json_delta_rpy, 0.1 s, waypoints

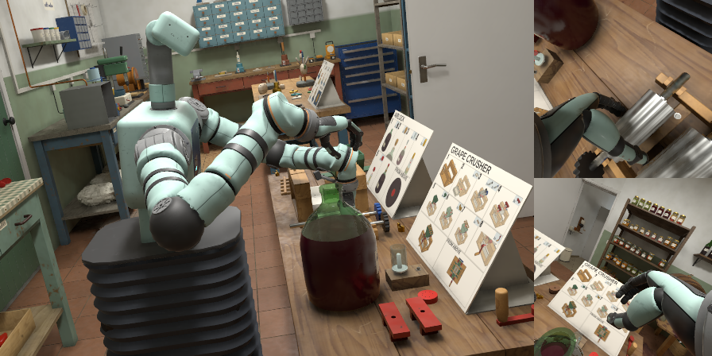R 446 -272 1123, 31 40 -86, 92 8 37, 26, tips 13 20 105, 20 59 105, 5 58 106. L 478 101 810, -1 61 -79, -1 79 61, 72, tips 13 3 105, 20 -81 106, 6 -81 106. Base. Camera 274 -1403 1409, 0 96 -27, 99 -4 -15

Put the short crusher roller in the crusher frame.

{"right": {"position": {"x": -0.3, "y": 0.8, "z": 0.2}, "rotation": {"roll": 0.3, "pitch": -0.3, "yaw": 0.0}, "grip": 0.33, "thumb": {"thumb_x": 0.1, "thumb_y": -0.5, "thumb_z": -0.1}, "index": {"index_x": 0.0, "index_y": 0.5, "index_z": -0.9}}, "left": {"position": {"x": -0.3, "y": 5.0, "z": -15.0}, "rotation": {"roll": -0.1, "pitch": 0.0, "yaw": -0.1}, "thumb": {"thumb_x": 0.0, "thumb_y": -0.1, "thumb_z": 0.0}, "index": {"index_x": 0.0, "index_y": -0.2, "index_z": 0.0}, "middle": {"middle_x": 0.0, "middle_y": -0.2, "middle_z": 0.0}}, "base": {"forward": 0.1, "left": -0.6, "turn_left": 0.0}}
